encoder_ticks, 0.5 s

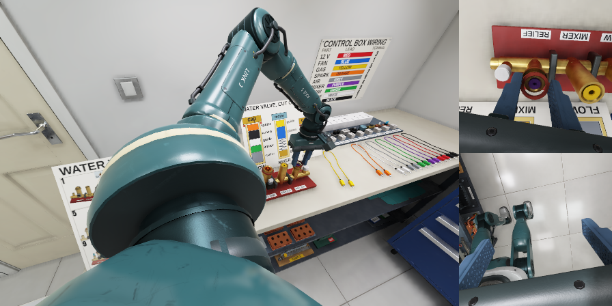R joints -6 124 35 121 -47 92 -135, 308 -280 368, 0 0 -100, 0 -100 0, 110. L joints -48 137 6 86 -44 50 80, 470 440 115, 0 -1 -100, -98 20 0, 33. Torso joints 413. Base. Head 71 38. Camera 57 81 534, 26 74 -62, 95 -33 0
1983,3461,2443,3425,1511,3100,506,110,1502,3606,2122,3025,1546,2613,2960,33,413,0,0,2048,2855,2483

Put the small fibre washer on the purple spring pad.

1983,3461,2443,3424,1511,3100,506,110,1460,3549,2188,2970,1560,2673,2908,25,413,0,0,2048,2855,2483
